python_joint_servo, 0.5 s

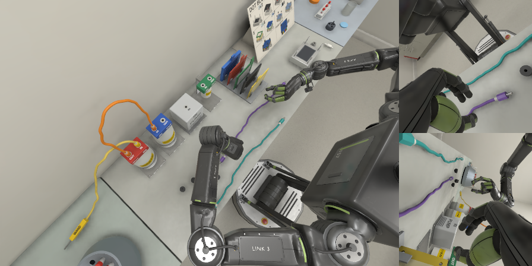R joints 47 83 -72 119 -13 26 6, 424 -204 935, 82 41 -41, -41 91 9, 27, tips 15 25 124, 24 68 125, 6 68 125, -10 40 66, -22 39 59. L joints 86 46 -87 103 -64 85 64, 401 140 935, 26 -22 -94, 94 26 20, 27, tips 15 -26 124, 24 -68 126, 6 -68 126, -10 -40 66, -21 -39 59. Torso joints 400. Base. Camera 356 352 1670, 24 -25 -94, -76 -65 -2
right.servo_j([0.816, 1.449, -1.265, 2.080, -0.230, 0.449, 0.113])
right.gripper.move(0.027)
right.move_thumb(0.015, 0.025, 0.124)
right.move_index(0.024, 0.068, 0.125)
right.move_middle(0.006, 0.068, 0.125)
right.move_ring(-0.010, 0.040, 0.066)
right.move_little(-0.022, 0.039, 0.059)
left.servo_j([1.498, 0.799, -1.520, 1.799, -1.115, 1.492, 1.125])
left.gripper.move(0.027)
left.move_thumb(0.015, -0.026, 0.124)
left.move_index(0.024, -0.068, 0.126)
left.move_middle(0.006, -0.068, 0.126)
left.move_ring(-0.010, -0.040, 0.066)
left.move_little(-0.021, -0.039, 0.059)
torso.move(0.400)
base.move(0.000, 0.000, 0.000)

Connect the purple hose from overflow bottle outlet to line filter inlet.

right.servo_j([1.208, 1.468, -1.619, 2.184, -1.081, 0.250, 1.080])
right.move_ring(-0.010, 0.041, 0.065)
right.move_little(-0.021, 0.039, 0.059)
left.servo_j([1.492, 0.607, -1.640, 1.624, -1.168, 1.689, 1.108])
left.move_thumb(0.015, -0.025, 0.125)
left.move_index(0.024, -0.068, 0.125)
